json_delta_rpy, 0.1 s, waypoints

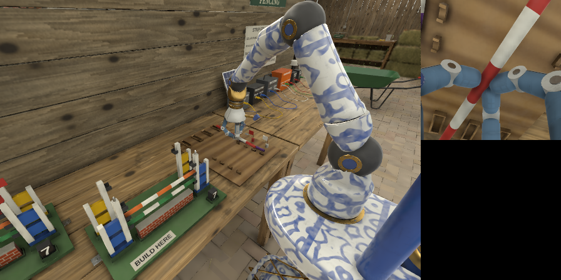R 500 -92 940, 1 0 -100, 12 99 0, 7, tips 0 -19 133, 6 4 133, -7 4 132. Base. Camera 38 543 1407, 59 -61 -53, -72 -69 0

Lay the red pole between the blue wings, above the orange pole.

{"arm": {"position": {"x": -14.4, "y": 73.2, "z": 56.1}, "rotation": {"roll": -0.2, "pitch": 0.2, "yaw": -16.8}, "grip": 0.00, "thumb": {"thumb_x": 0.0, "thumb_y": 4.1, "thumb_z": -2.1}, "index": {"index_x": -4.0, "index_y": -3.2, "index_z": -3.3}, "middle": {"middle_x": 3.6, "middle_y": -2.3, "middle_z": -2.3}}, "base": {"forward": -0.1, "left": 0.0, "turn_left": 0.0}}
